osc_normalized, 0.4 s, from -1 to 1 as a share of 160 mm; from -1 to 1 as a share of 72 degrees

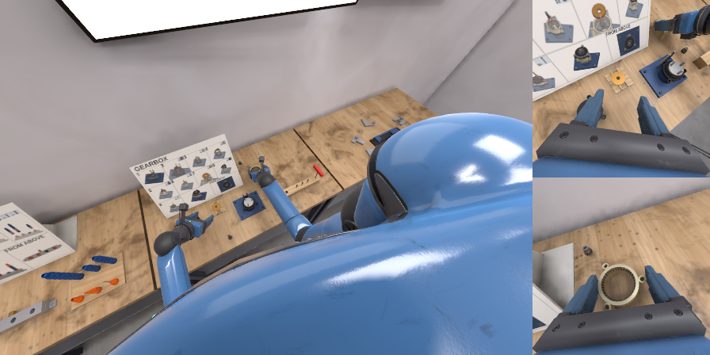R 599 -241 40, 75 -11 -65, -15 -99 0, 80. L 430 94 135, 48 -42 -77, -65 -76 0, 60. Base. Camera 91 -32 881, 45 -24 -86, -47 -88 0

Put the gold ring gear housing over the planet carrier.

[-0.171, 0.125, 0.441, -0.003, 0.001, -0.052, -0.50, 0.000, 0.000, 0.000, 0.000, 0.000, 0.000, -0.28, 0.000, 0.000, 0.000]
